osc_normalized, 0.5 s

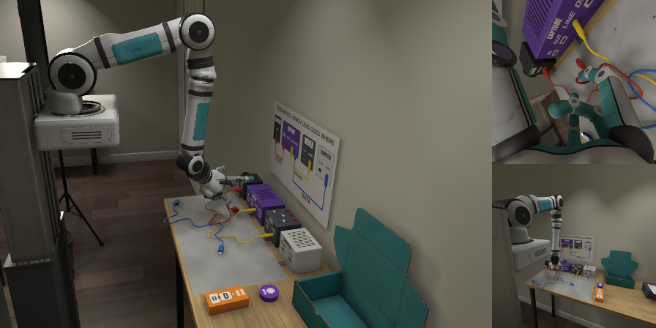R 524 94 91, 58 36 -73, -81 24 -53, 97, tips 0 -124 124, 23 -7 147, -12 -17 93, -14 20 147, -111 -36 130. Base. Camera 178 -1149 745, 30 88 -37, 95 -30 5

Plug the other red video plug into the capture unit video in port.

[0.176, 0.030, -0.232, 0.203, 0.023, -0.183, -0.22, 0.000, 0.000, 0.000, 0.000, 0.000, 0.000, 0.000, 0.000, 0.000, 0.000, 0.000, 0.000, 0.000, 0.000, 0.000, 0.000, 0.000, 0.000]
